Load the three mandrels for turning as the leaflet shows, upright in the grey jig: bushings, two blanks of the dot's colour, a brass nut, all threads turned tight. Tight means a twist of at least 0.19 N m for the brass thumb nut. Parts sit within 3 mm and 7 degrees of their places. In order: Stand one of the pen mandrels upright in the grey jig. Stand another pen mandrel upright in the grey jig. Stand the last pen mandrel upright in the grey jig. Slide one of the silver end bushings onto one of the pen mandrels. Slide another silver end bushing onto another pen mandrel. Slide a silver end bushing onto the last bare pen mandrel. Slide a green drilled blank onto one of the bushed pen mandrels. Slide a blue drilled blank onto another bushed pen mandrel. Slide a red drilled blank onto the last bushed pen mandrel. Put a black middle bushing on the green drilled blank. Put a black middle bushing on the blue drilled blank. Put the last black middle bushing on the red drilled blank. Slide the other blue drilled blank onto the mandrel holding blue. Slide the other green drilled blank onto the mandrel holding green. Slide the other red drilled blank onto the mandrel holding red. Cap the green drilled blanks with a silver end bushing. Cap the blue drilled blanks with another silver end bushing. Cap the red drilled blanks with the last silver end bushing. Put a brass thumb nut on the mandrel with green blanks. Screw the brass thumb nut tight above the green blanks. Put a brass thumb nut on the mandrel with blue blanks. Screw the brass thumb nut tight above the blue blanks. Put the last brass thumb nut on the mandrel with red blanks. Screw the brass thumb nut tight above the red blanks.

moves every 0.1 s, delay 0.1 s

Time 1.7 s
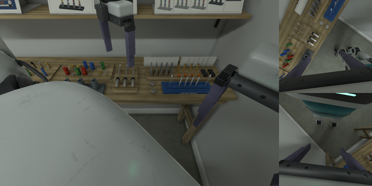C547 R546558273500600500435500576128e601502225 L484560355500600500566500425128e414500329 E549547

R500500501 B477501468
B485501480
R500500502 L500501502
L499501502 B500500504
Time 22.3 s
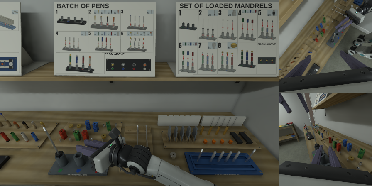C531 R444606332413530540547525584026e570596273 L390567321526594523566500425128e366537239 E504531

R552513518475515485500e515480517
R553513518475515485500
R552512518475515486500
R552512518475514486500
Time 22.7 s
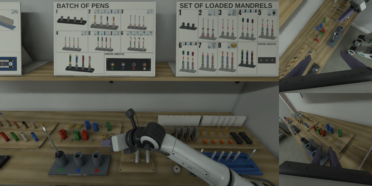C531 R470613340435566538573540555026e577589278 L390567321526594523566500425128e366537239 E504531

R550512517475514485500
R548511516476514485500
R541509514478513487500
R534508512481511489500
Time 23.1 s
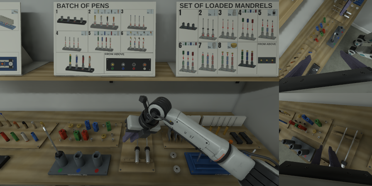C531 R489617347455586523588539527026e576579286 L390567321526594523566500425128e366537239 E504531

R525506508484509490500
R518504506487508492500
R510503504491506494500
R505502503494504495500
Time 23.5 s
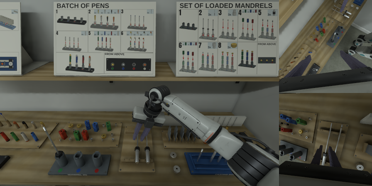C531 R502620351471596504596529503026e570570291 L390567321525594523566500425128e366537239 E504531

R502501501497502497500
R501500501499501499500
hold
hold
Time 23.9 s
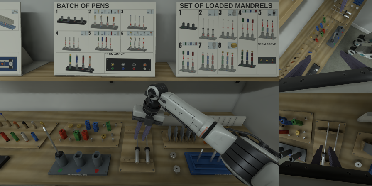C531 R502620351474597500597526499026e566567293 L390567321526594523566500425128e366537239 E504531

hold
R498509500
R495517500
R494519500
R495516500
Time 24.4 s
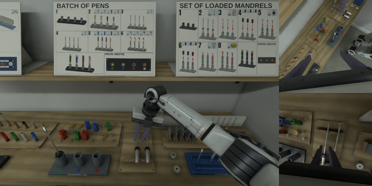C531 R501624351474597500597526499026e565568292 L390567321526594523566500425128e366537239 E504531

R497510500
hold
hold
R500500500500500500474
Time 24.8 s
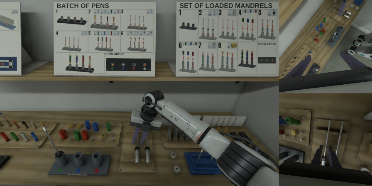C531 R500628351474597500597526499026e563569292 L390567321526594523566500425128e366537239 E504531

hold
hold
hold
hold
hold
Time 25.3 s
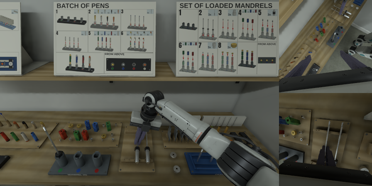C531 R500628351474597500597526499005e563569292 L390567321526594523566500425128e366537239 E504531

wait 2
R500491500501500501500
R499483499502499501500
R497481497505497503500
R493483493509494506500
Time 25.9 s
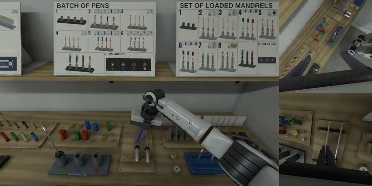C531 R500626351474596501596526500005e565569292 L390567321526594523566500425128e366537238 E504531

R485480488514491509500
R475474484519489511500
R467470482521488512500
R462468480522487513500e512518487
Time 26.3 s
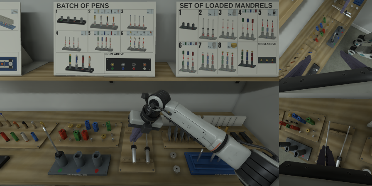C531 R493616346461590518592536519005e575575288 L390567321526594523566500425128e366537239 E504531

R460467481522486513500e507518487
R458467482522486514500
R457469483523486514500
R457471484523486514500
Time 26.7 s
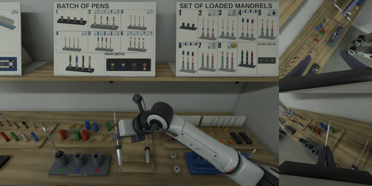C531 R476602338440571536577540549005e579582283 L390567321526594523566500425128e366537239 E504531

R457474485523486513500
R457477487523486513500
R457482489523486514500
R460486490522487514500
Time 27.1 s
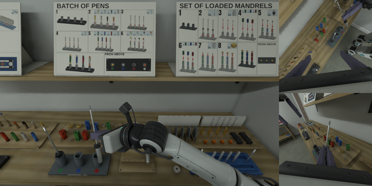C531 R457590332420543542557531576005e577589279 L390567321526594523566500425128e366537239 E504531

R466491492521488512500e494500501
R472494494519489511500
R480498497516491509500
R487500499513493507500
